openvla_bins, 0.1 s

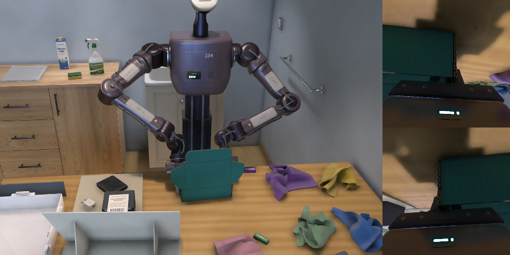R -45 269 1694, 10 98 -18, 98 -7 16, 19. L 159 251 1726, 10 98 -19, 99 -7 16, 24. Base. Camera 1067, 1 -88 -48

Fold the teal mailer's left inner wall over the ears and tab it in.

128 128 128 128 128 128 58 128 128 128 128 128 128 60 128 128 128
